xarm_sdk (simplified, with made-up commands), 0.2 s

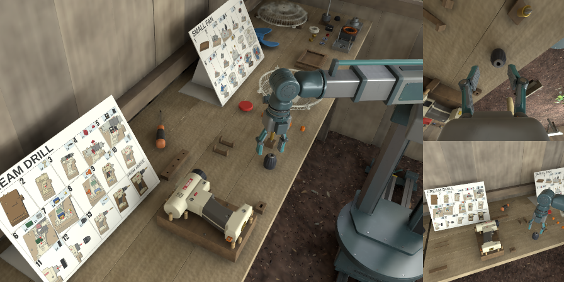R 443 -494 79, 6 0 -100, -67 74 -4, 58. Base. Camera 1345 -275 920, -67 -31 -67, -46 89 5
arm.set_servo_cartesian([443.4, -494.3, 78.8, -177.7, 2.8, -138.1])
arm.set_gripper_position(514)
base.move(0.0, 0.0, 0.0)

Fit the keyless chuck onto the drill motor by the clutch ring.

arm.set_servo_cartesian([435.0, -487.3, 72.2, -179.8, 0.1, -135.1])
base.move(0.1, 0.0, 0.0)
